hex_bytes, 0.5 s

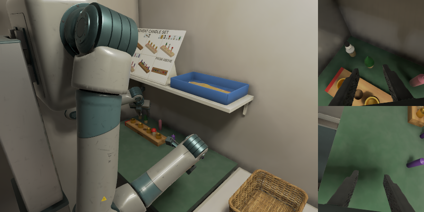R 64 609 649, -18 87 47, 72 -21 66, 59. L -105 608 1223, 12 79 60, 98 0 -20, 56. Base. Camera 705, 0 41 91, 100 0 0

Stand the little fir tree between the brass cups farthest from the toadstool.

8048028028008008008A28357B7AC97756F08C2907800800800
